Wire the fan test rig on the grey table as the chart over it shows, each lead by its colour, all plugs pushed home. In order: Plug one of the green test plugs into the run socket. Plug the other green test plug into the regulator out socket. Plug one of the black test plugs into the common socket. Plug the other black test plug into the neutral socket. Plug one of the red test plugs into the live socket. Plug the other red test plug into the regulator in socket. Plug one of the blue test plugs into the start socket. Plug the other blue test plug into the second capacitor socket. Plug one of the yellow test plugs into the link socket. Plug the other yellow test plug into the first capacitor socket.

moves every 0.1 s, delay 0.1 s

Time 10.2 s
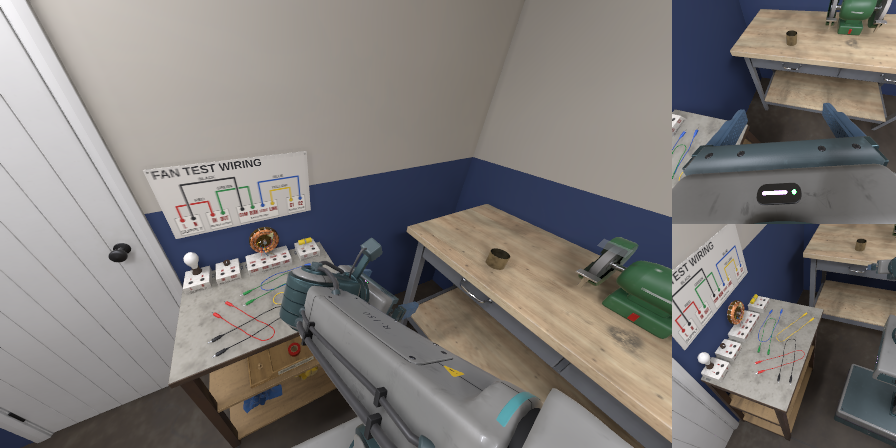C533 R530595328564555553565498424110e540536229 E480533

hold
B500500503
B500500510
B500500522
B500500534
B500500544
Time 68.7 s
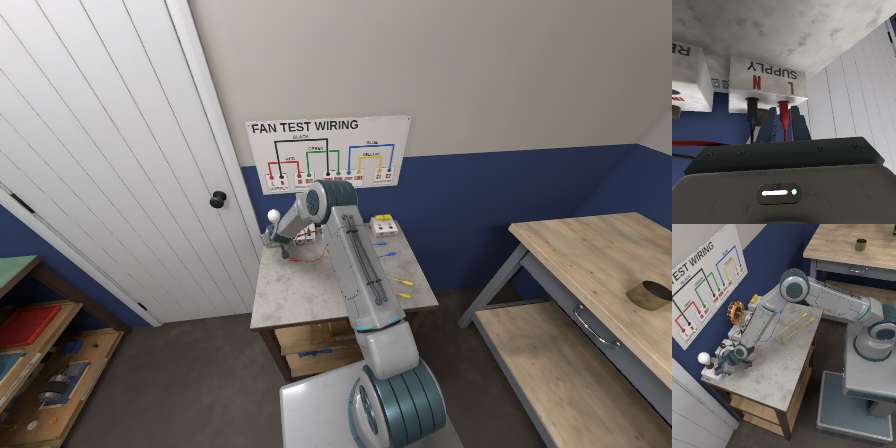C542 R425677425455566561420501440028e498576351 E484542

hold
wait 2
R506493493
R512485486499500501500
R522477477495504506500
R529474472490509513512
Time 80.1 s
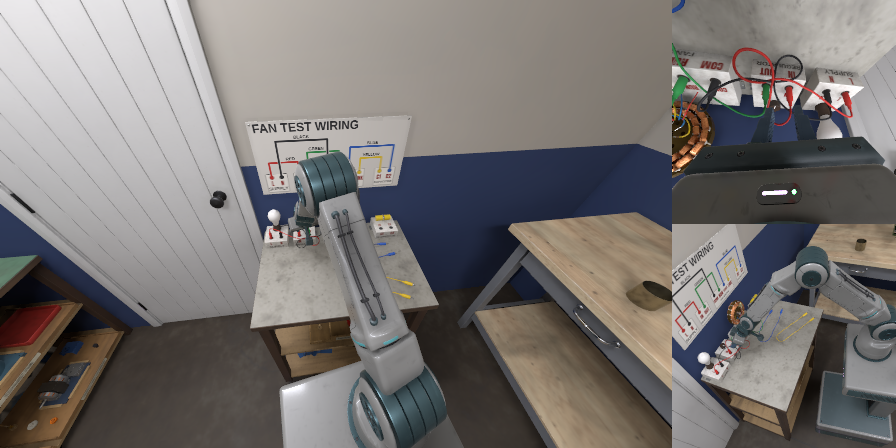C542 R465661422479582553407501462028e496554334 E484542

R555464485501494489500
R559476490504490480500
R558489495508487472500
R554497499513486467500
R553503502514487464500
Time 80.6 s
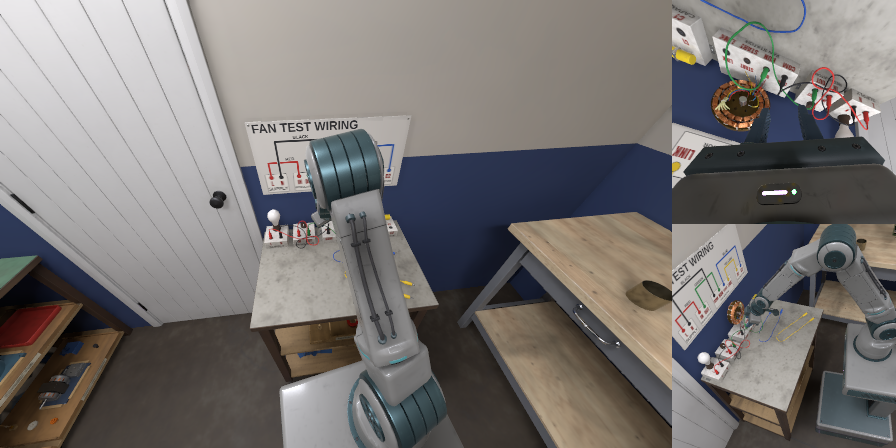C542 R493647416497581559420533450040e503539320 E484542

R553506504512488464500
R555511507503489465500
R557516508492491467500
R554521509479492473500
R548523508469493479500
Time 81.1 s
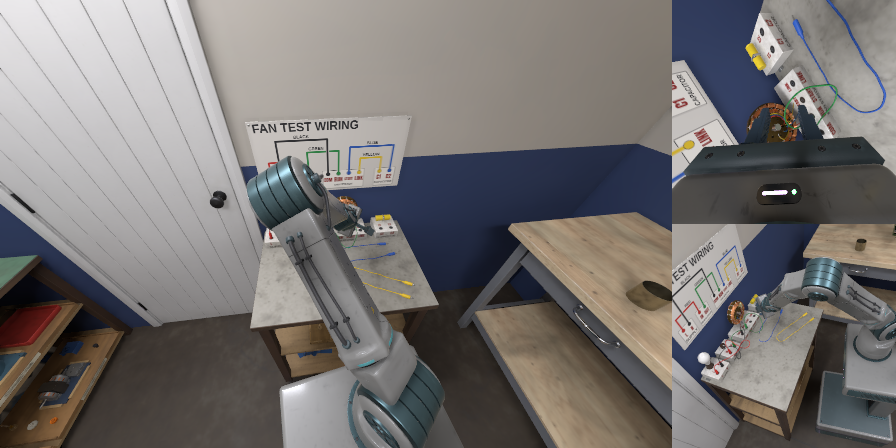C542 R522653419529571564466570438040e482551321 E484542

R544522508463492484500e543512541
R538522507461491487500e544520543
R532525506462489489500e539531544
R531527505465488490500e531540542
R526530504474490493500
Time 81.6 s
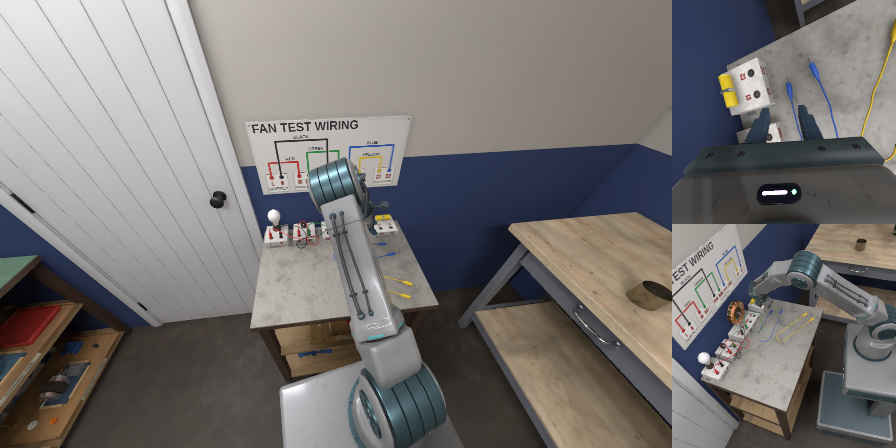C542 R542666423544589516495520402040e501561342 E484542

R519529503485493495500
R511521501493496497500
R505511500
R502504500
hold
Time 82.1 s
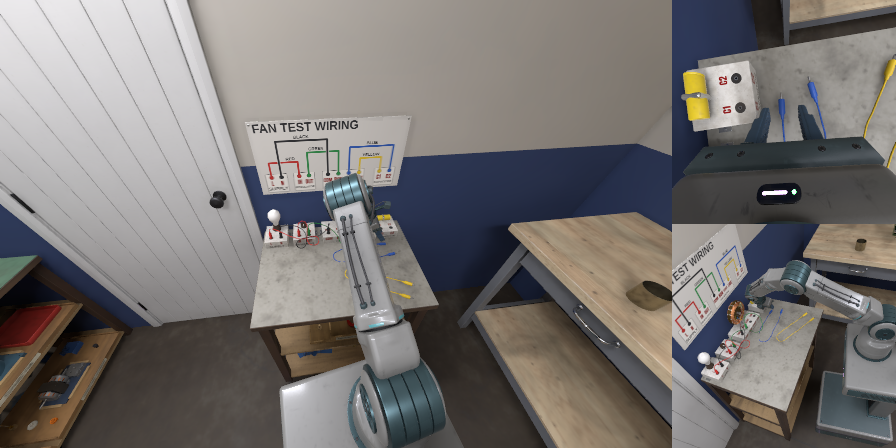C542 R550676424549587502505499400040e507575353 E484542

hold
hold
R503504502501501500484
R506509503
R507515503
R505518502
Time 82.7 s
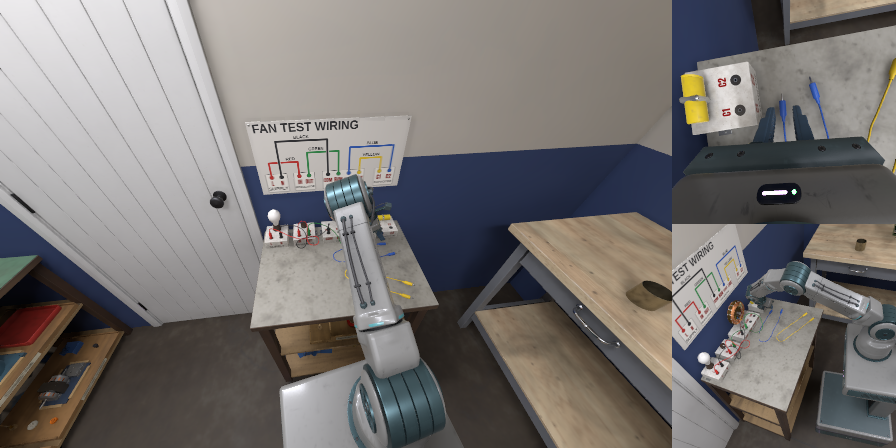C542 R551678425549587502504500400024e508577354 E484542

R502515501
R501509501
hold
hold
hold
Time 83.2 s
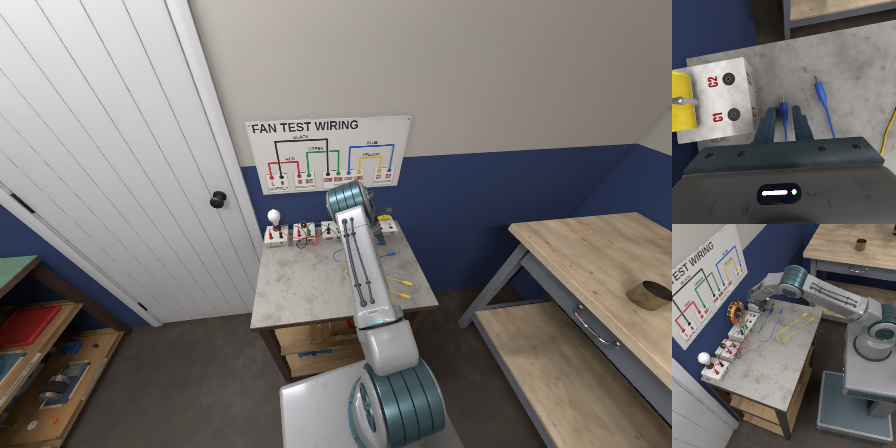C542 R553685426549587502504500400024e509582356 E484542

R500501500
R500504500
R500506500500501500500
R500506500
R500505500
R500506500
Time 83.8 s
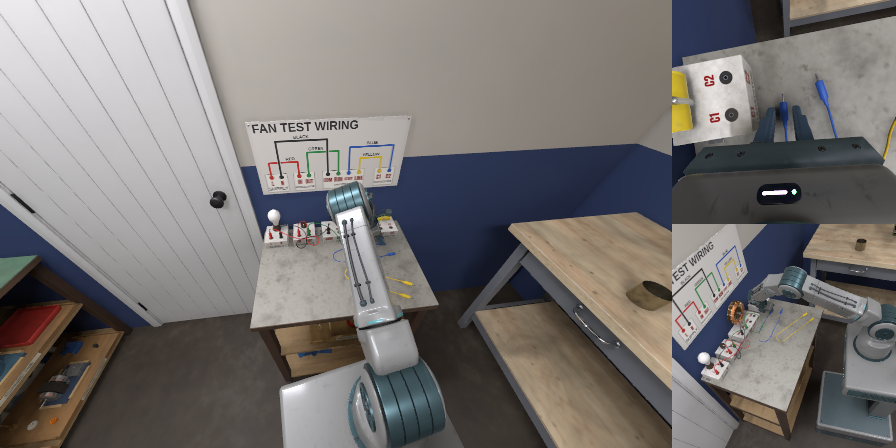C542 R552687426549587502503500400024e508583357 E484542

R500506500
R500506500
R500505500
R501505500
R501503500
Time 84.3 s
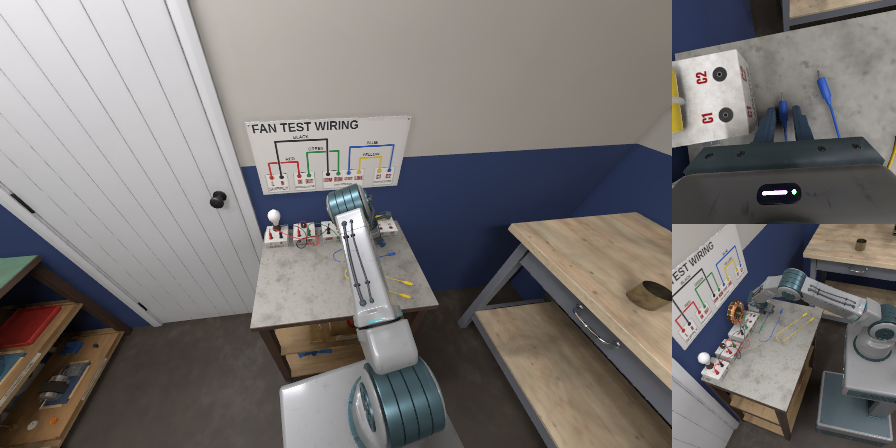C542 R552690426549587502503500400024e508585358 E484542

hold
hold
R499500500500500500476
hold
hold
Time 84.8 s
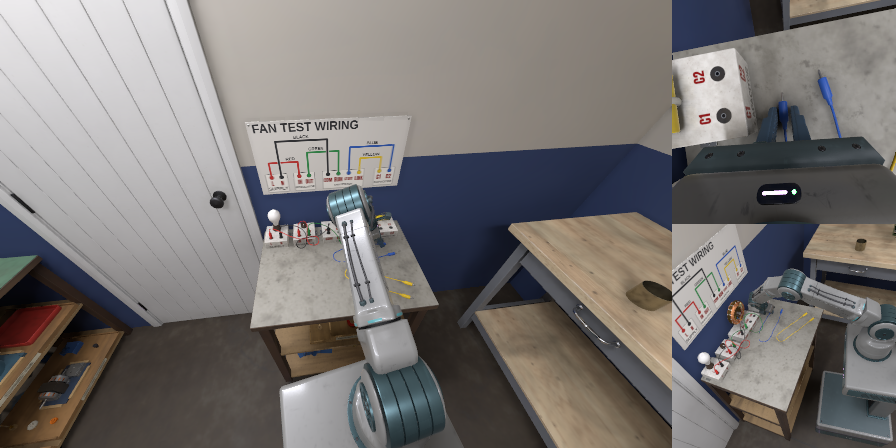C542 R553690426549587502503500400012e509586358 E484542

hold
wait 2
R500489499
R498476498502500502500
R491463496511504507500
R484458494520508514500
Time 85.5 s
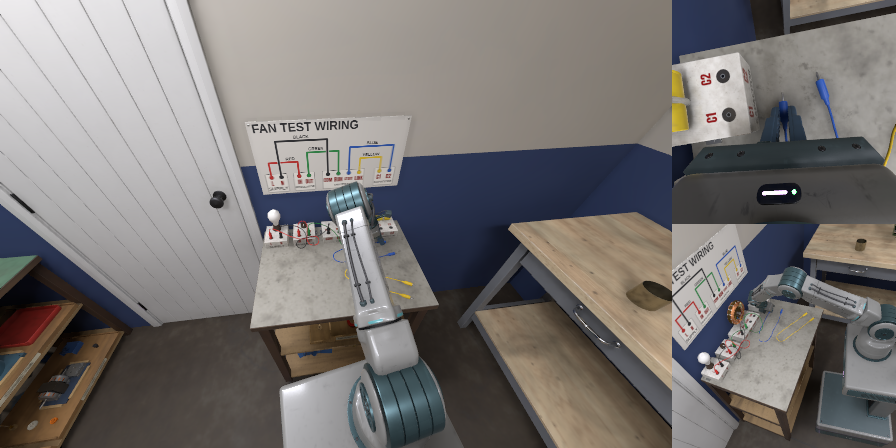C542 R552686425548588503503501400011e509581356 E484542

R480465492529510521500
R479477492533512526500
R479487493531511528500
R479491495528509528500
R479494496523508528500
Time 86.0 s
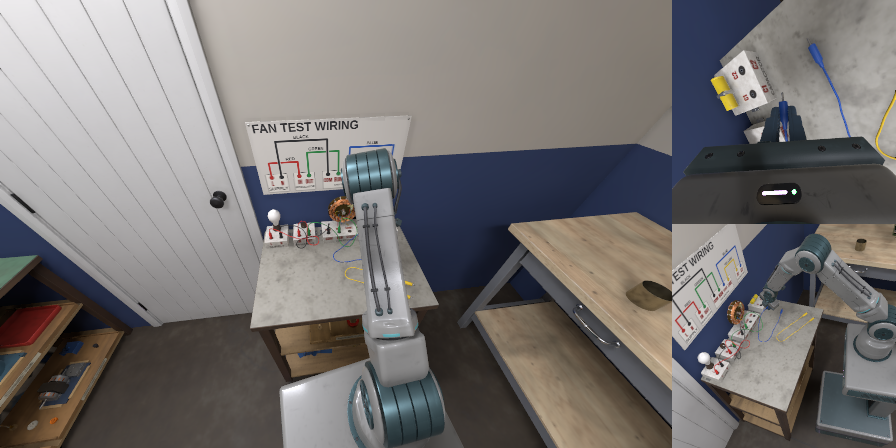C542 R542671422517589542476545414011e519554341 E484542

R479496498517507528500e576498489
R478497500513506529500e571508493
R474500502509506535500e575521496
R470503505505506542500e587540496
R469504513502505545500e595563497
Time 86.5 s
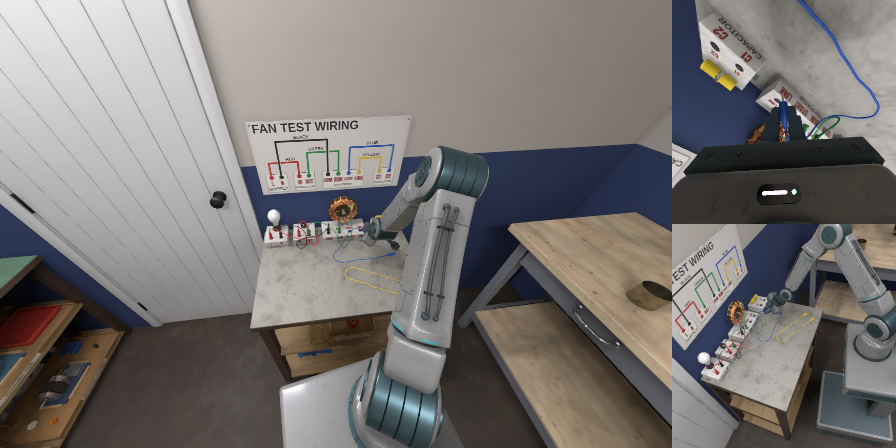C542 R531669420483573566439545434011e555554336 E484542

R469504523501504545500e587582499
R475503532501503534500e557577505
R483504537501502517500e523556511
R490503531501501505500e503532512
R495503519e498516508
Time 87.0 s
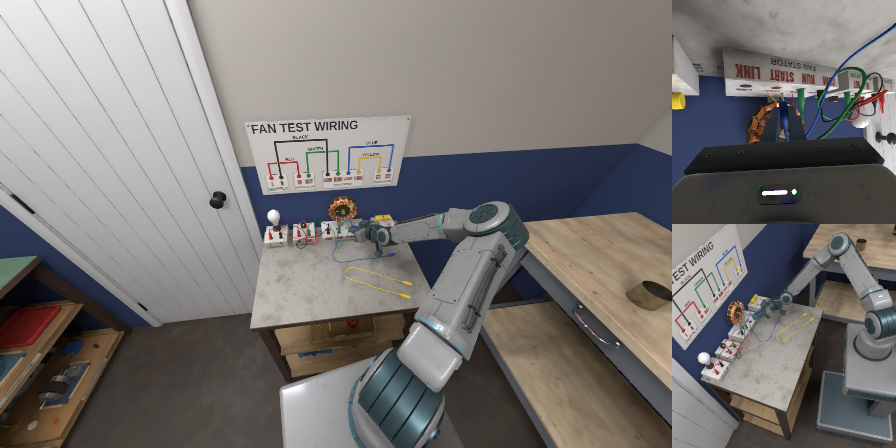C542 R516672433448550569420501440011e587586338 E484542

R499501509e498506504
Re499502502
hold
hold
hold
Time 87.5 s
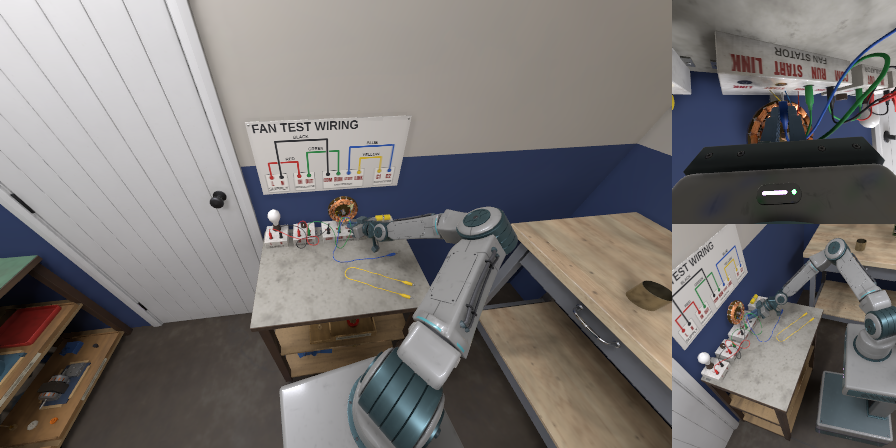C542 R515672438448549570420500440011e586590340 E484542

hold
hold
hold
R501503500499500501500
R501505500
R501506500499500500500
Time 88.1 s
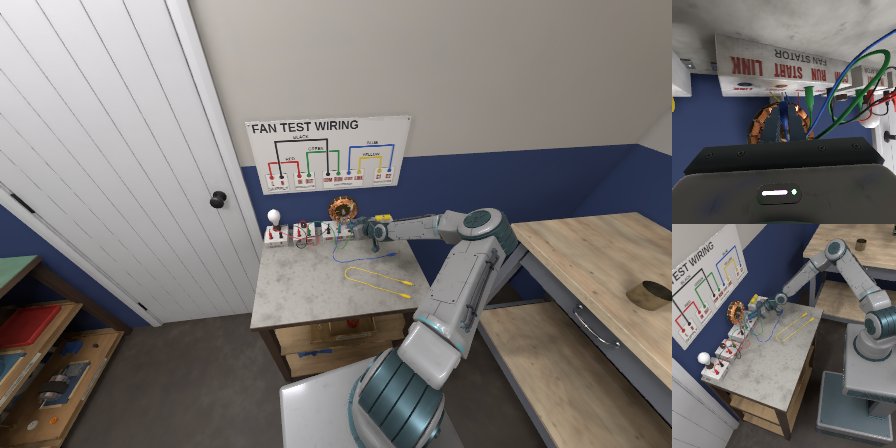C542 R515673438447549569420499440011e587591340 E484542

R500506500
R500506500
R500506500
R500506499
R500507500
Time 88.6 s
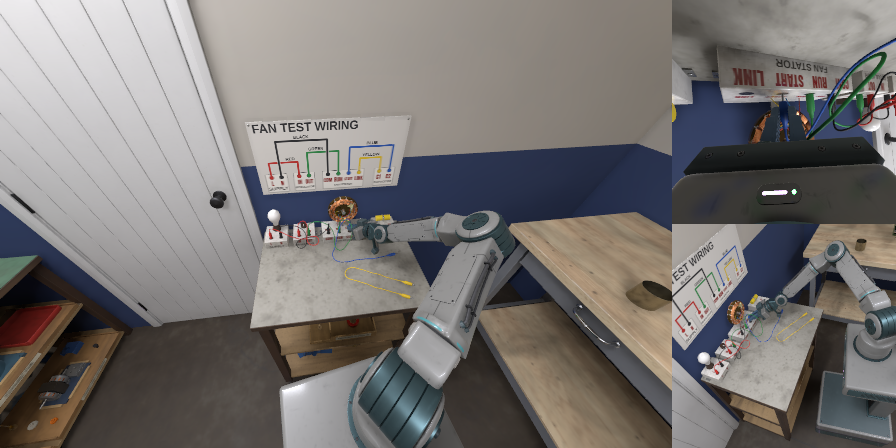C542 R515676438447549569420499440011e587593341 E484542

R500508500
R500508500
R500510500
R500511500
R500513500
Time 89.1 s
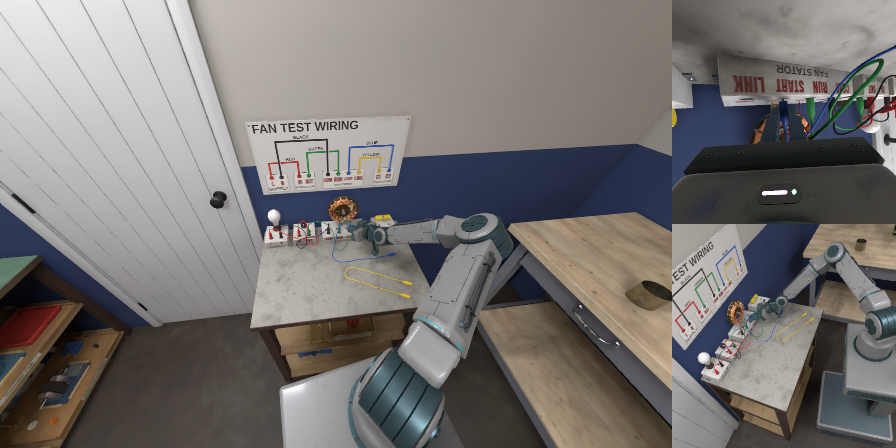C542 R515677438447548570420499440011e587595342 E484542

R500510500
hold
hold
R500505500
R500501500
R500500499
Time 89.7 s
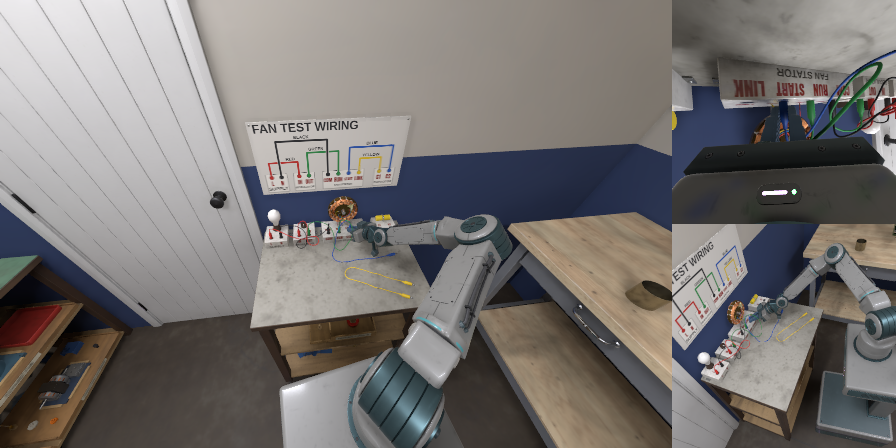C542 R515678438447548570420499440011e587596342 E484542

hold
hold
R500500500500500500517
hold
hold
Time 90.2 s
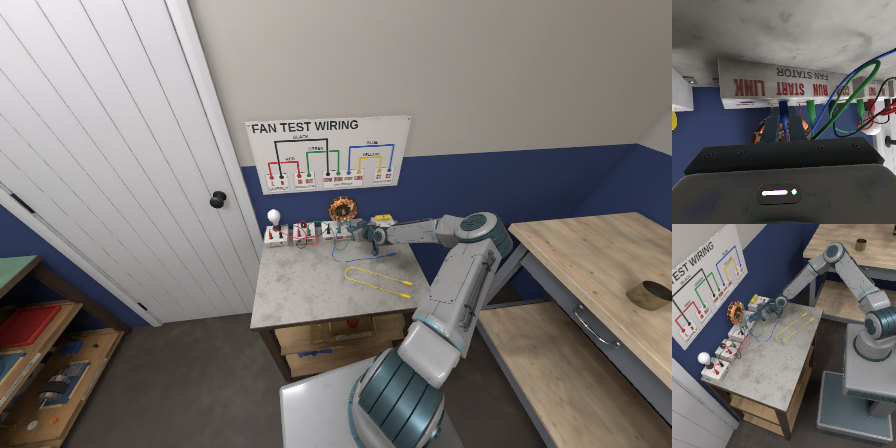C542 R515678438448550569420499440026e587595341 E484542

hold
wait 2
R505493494
R512486486500500499500
R523477475501500493500
R530474468502499486512
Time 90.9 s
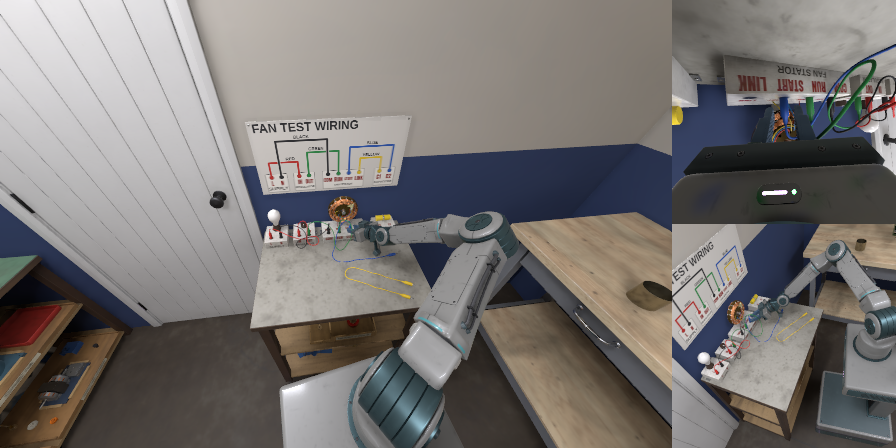C542 R518675435448550569420499440028e589592338 E484542

R528480470502498475500
R524490476501497467500
R520493483500496464500
R520495486498496465500
R520496487497496466500
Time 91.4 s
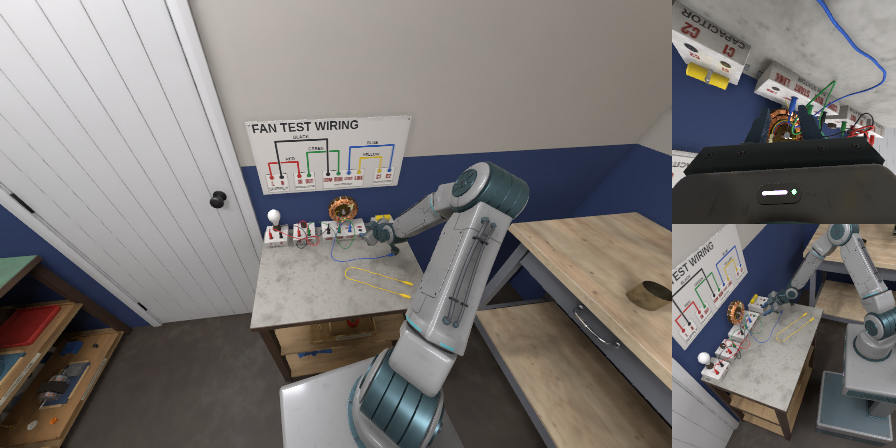C542 R532667421472566569431536437040e565556333 E484542

R517498489495495468500
R516499489493495469500
R518500490492494470500
R517501490490493469500
R517503490487493468500
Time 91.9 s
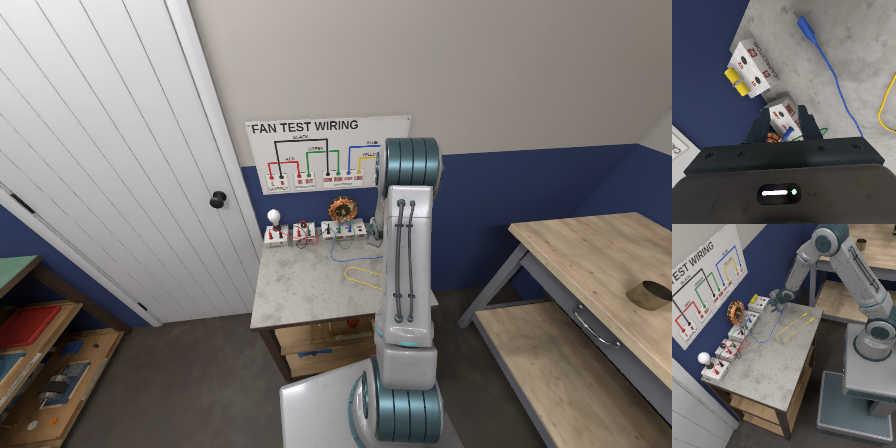C542 R541666415507578562466560428040e527546334 E484542

R517504491484492466500
R518506491480491464500
R519508491476490463500
R517511493473491465500
R515514495474493470500
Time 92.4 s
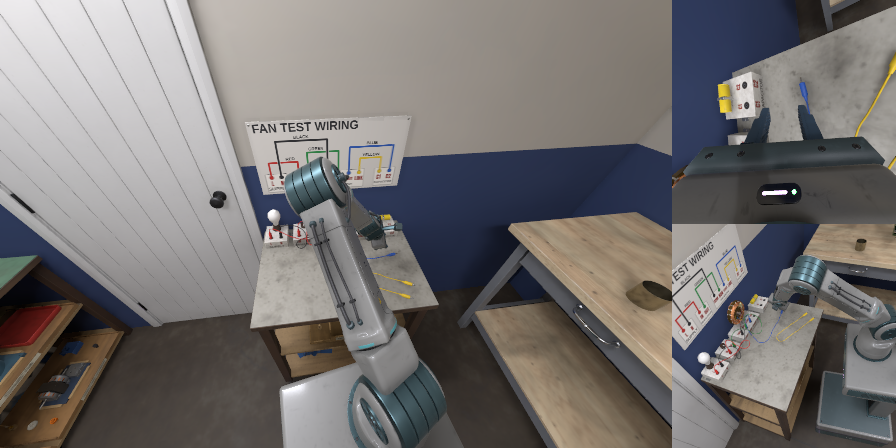C542 R551669409547579540512539409040e489561336 E484542

R514517496479495477500
R511517497485496485500
R506513498493498493500
R503508500498500498500
hold
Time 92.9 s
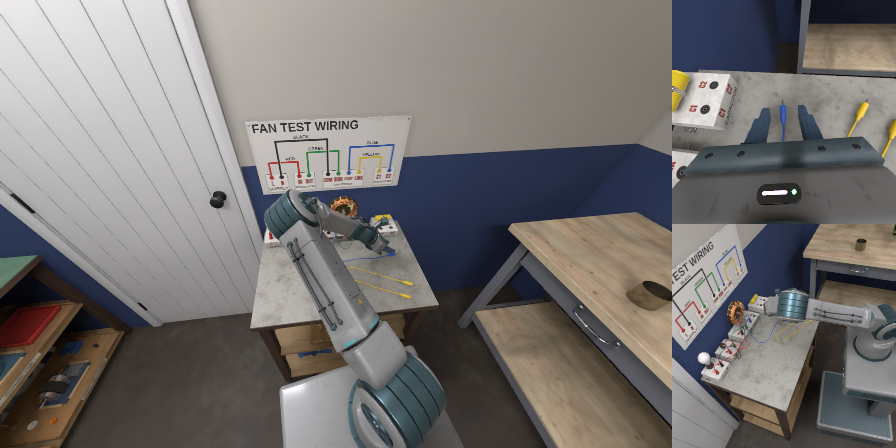C542 R557677407571568521529500404040e477580341 E484542

hold
hold
R503505502500500500484
R507511504
R509518505500501500500
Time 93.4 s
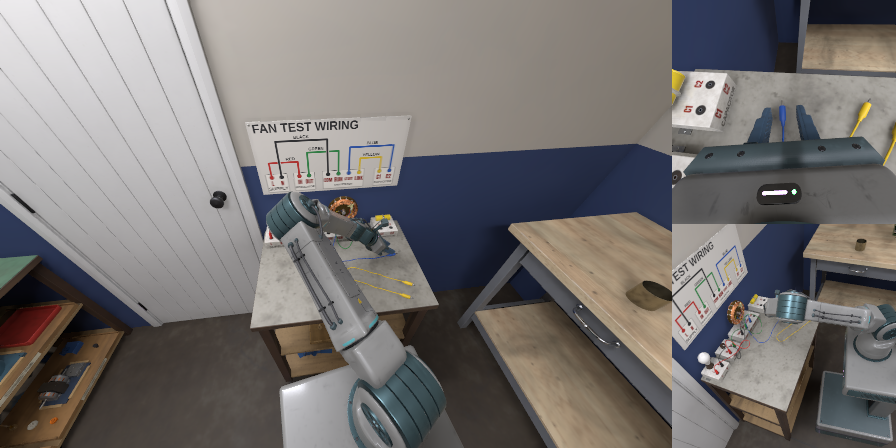C542 R558679408571567521528500404024e477582343 E484542

R508523505
R506523504500501499500
R503519502
R501512501
R501506500
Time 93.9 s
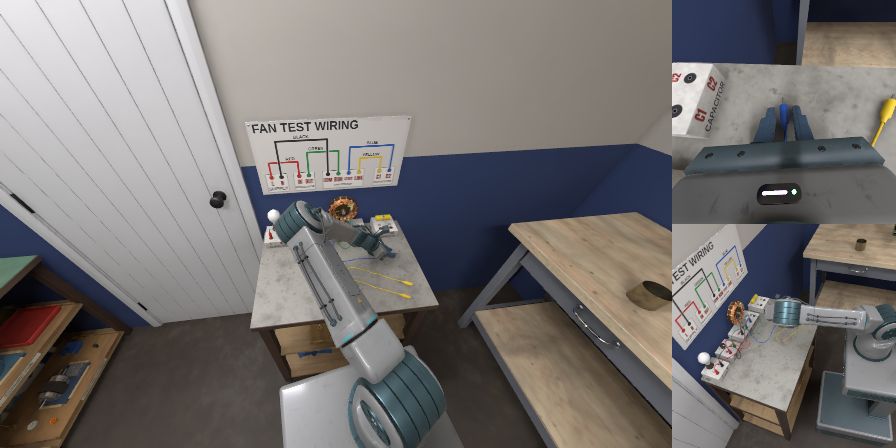C542 R561689410572567520526500404024e479592348 E484542

hold
R500501500500500501476
hold
hold
hold
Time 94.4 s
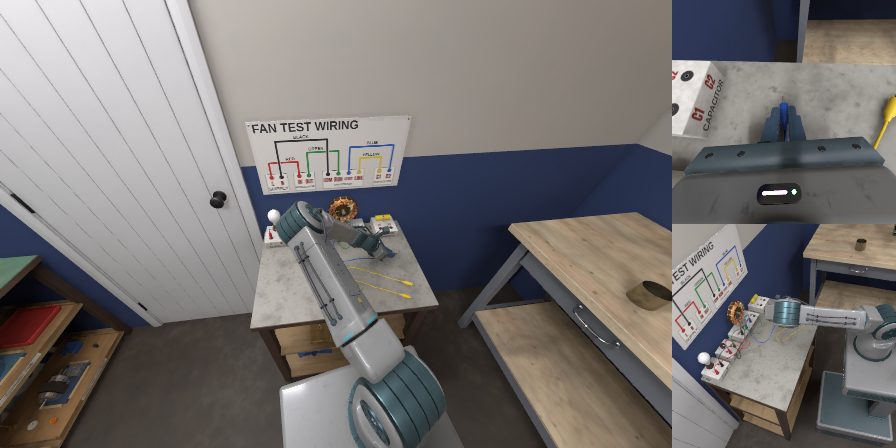C542 R561690410571567520526500404011e479592348 E484542

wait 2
R501490500
R501478500502501501500
R502464501511505506500
R503459502521509512500
R503466503529513519500
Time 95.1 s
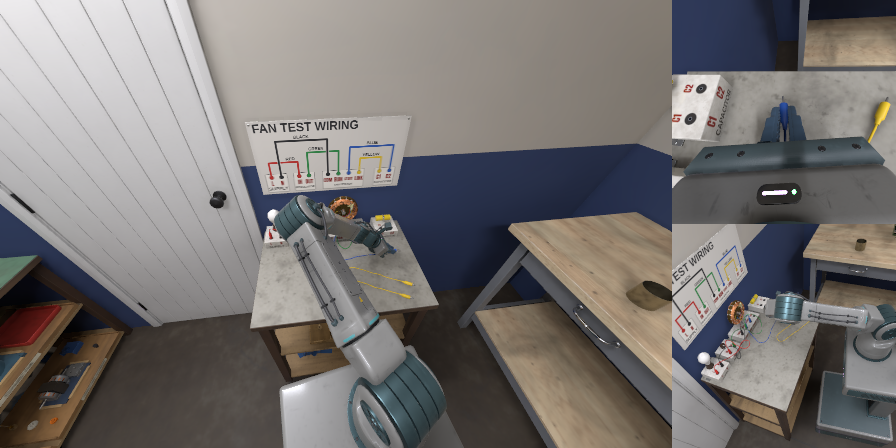C542 R562682410570568522524508403011e480585346 E484542

R503477504534515523500
R504485506535517526500
R504490508534517529500
R504495509529517532500
R504498510525517535500
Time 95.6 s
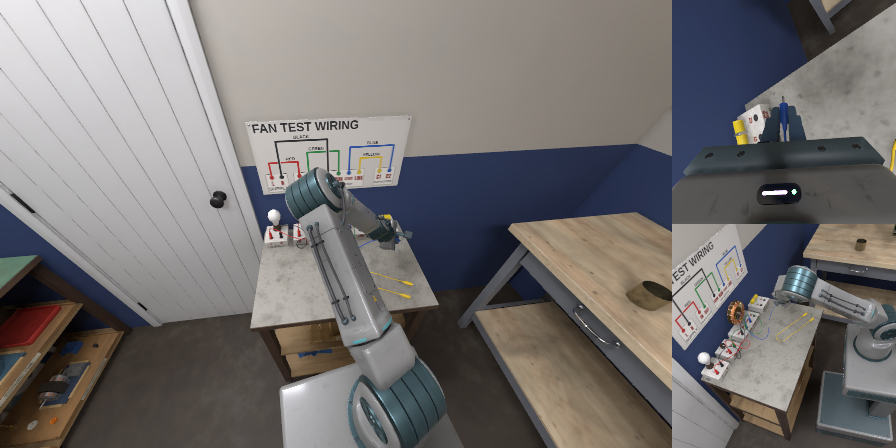C542 R564670413549573548481563425011e493565341 E484542

R503500513520518538500e592470496
R503501516515518540500e593481493
R502502519511518541500e589493491
R501503520508518541500e586503490
R500505525505516538500e585515490
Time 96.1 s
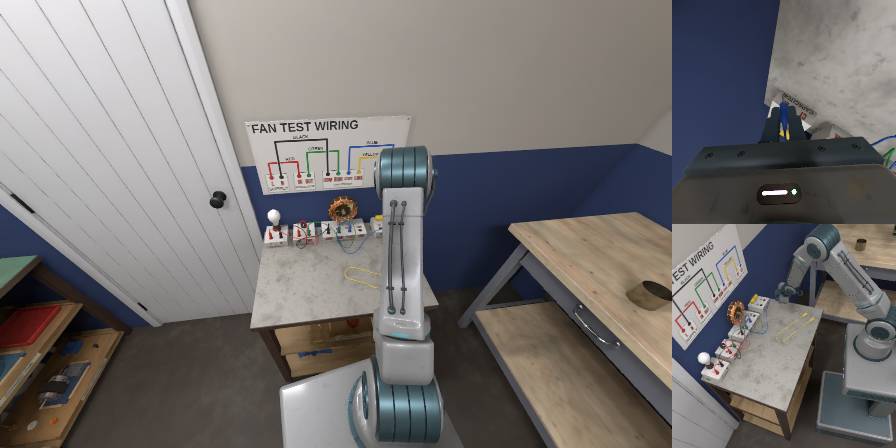C542 R565670420517576563420548464011e536553340 E484542

R500506532504515535500
R501505538503512527500
R501502540502506514500
R498502534
R497502521500500500500
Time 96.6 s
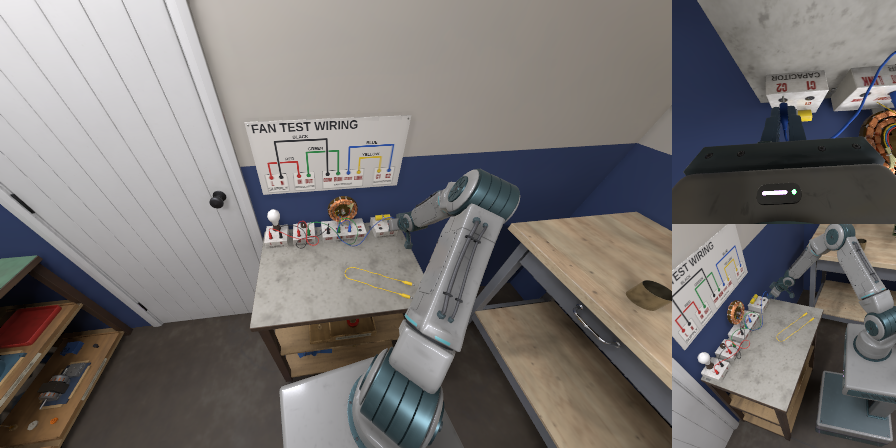C542 R565672437492574566401501487011e571566337 E484542

R499501509
hold
hold
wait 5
R500501501
R501502502
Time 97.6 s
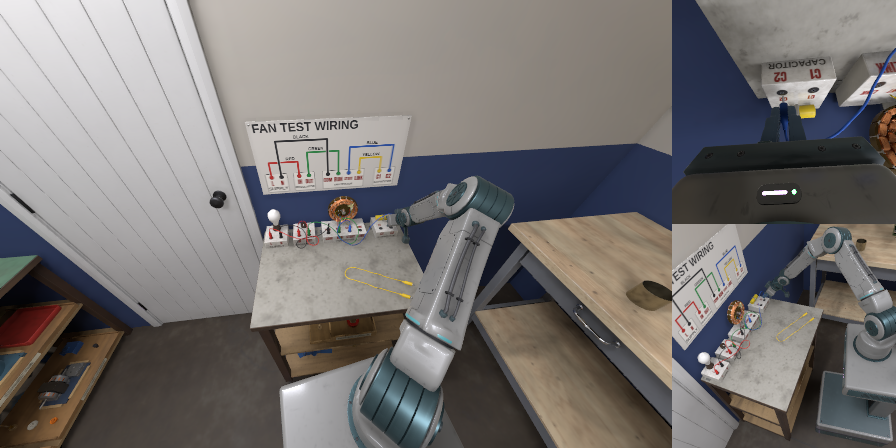C542 R565672443492574566401501487011e572570340 E484542

R501503503499500501500
R501504502
R500505501
R499506500
R499506500
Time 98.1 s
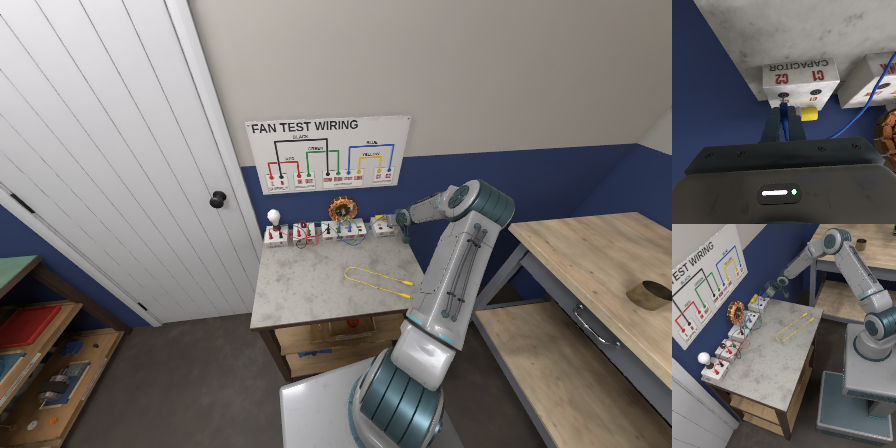C542 R565674444491575566401500487011e574572340 E484542

R500507500
R500508500500500500500
R500509500
R500509500
R500511500
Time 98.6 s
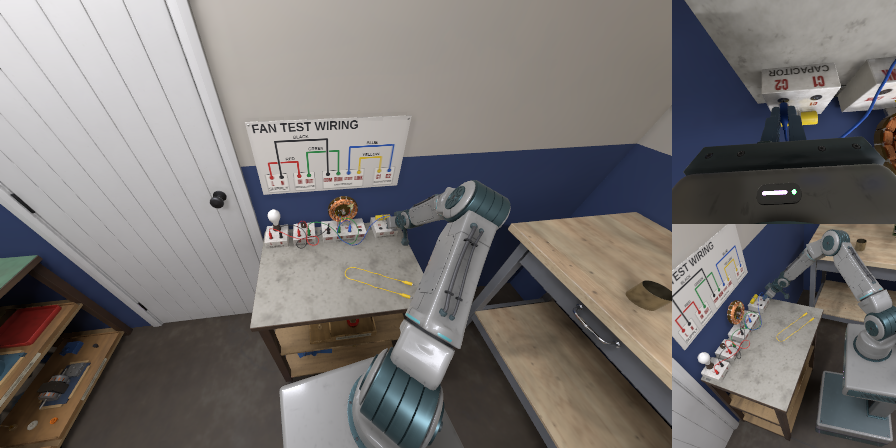C542 R565676444491574567401500487011e573574342 E484542

R500512500
R500513500
R500510500
hold
hold
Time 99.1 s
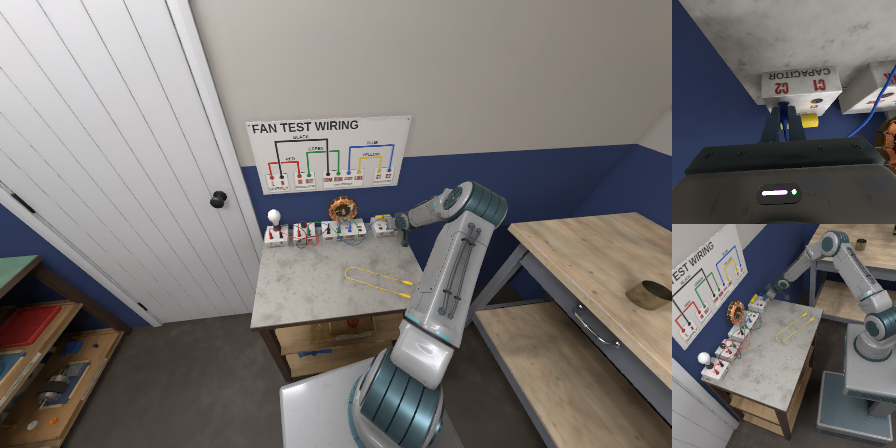C542 R565678445491573567401500487011e573574343 E484542

R500504500
R500500500
R500499500
hold
hold
R500499500500500500517
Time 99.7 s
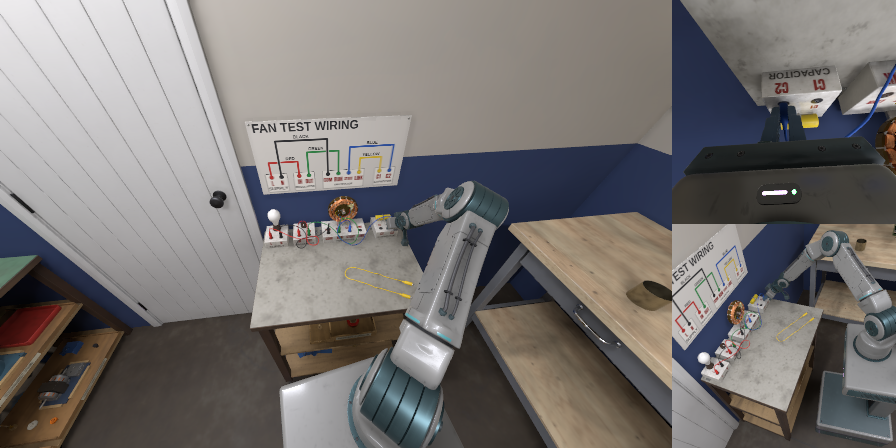C542 R565678444492575566401500487011e573574342 E484542

hold
hold
hold
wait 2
R501493491
R501485479500500499500
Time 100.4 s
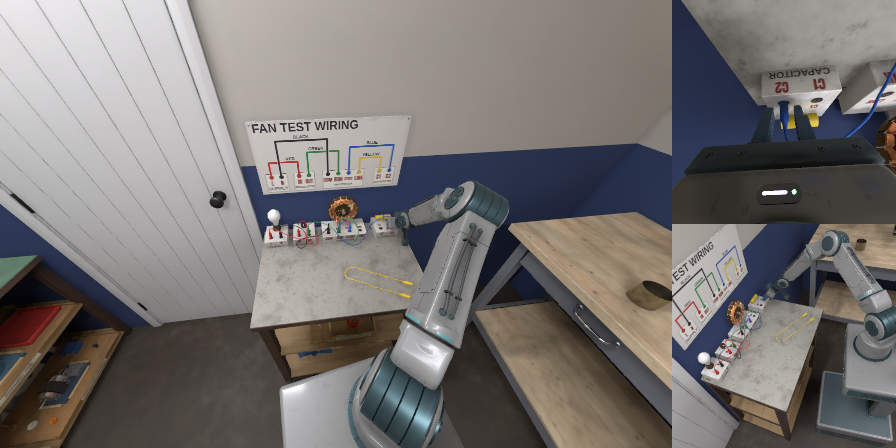C542 R565677444491575566401500487028e573574342 E484542

R501477461498499495500
R500475448495497490512
R499480448490494482500
R499488455486492476500
R498492459482490471500
